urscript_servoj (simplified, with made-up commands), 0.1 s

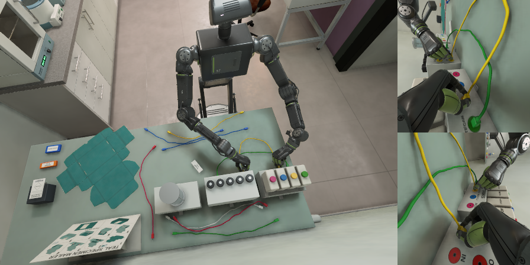R joints 50 12 -58 65 54 -35 -68, 642 18 54, 68 -1 -73, 1 100 0, 1, tips 17 36 124, 16 58 126, 7 46 62, -10 43 56, -22 42 51. L joints 38 29 -27 65 79 -55 -112, 641 232 53, 68 -1 -73, 4 100 2, 1, tips 16 -36 124, 16 -58 126, 7 -45 62, -10 -43 55, -22 -42 51. Torso joints 461. Base. Camera 867 -200 1175, -42 -1 -91, 14 99 -7
right: servoj([0.8684, 0.2091, -1.0103, 1.1270, 0.9466, -0.6193, -1.1783])
right: rq_move(253)
right: set_thumb([0.017, 0.036, 0.124])
right: set_index([0.016, 0.058, 0.126])
right: set_middle([0.007, 0.046, 0.062])
right: set_ring([-0.010, 0.043, 0.056])
right: set_little([-0.022, 0.042, 0.051])
left: servoj([0.6719, 0.5139, -0.4682, 1.1300, 1.3762, -0.9630, -1.9472])
left: rq_move(253)
left: set_thumb([0.016, -0.036, 0.124])
left: set_index([0.016, -0.058, 0.126])
left: set_middle([0.007, -0.045, 0.062])
left: set_ring([-0.010, -0.043, 0.055])
left: set_little([-0.022, -0.042, 0.051])
set_torso([0.461])
set_base([0.000, 0.000, 0.0000])

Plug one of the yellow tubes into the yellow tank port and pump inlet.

right: servoj([0.8654, 0.2105, -1.0111, 1.1234, 0.9408, -0.6199, -1.1740])
right: set_thumb([0.017, 0.034, 0.124])
right: set_index([0.016, 0.060, 0.126])
right: set_little([-0.021, 0.041, 0.051])
left: servoj([0.6668, 0.5172, -0.4683, 1.1411, 1.3740, -0.9621, -1.9399])
left: rq_move(252)
left: set_thumb([0.016, -0.034, 0.124])
left: set_index([0.016, -0.060, 0.126])
left: set_middle([0.007, -0.046, 0.062])
left: set_ring([-0.011, -0.043, 0.055])
set_base([0.000, 0.000, -0.0003])
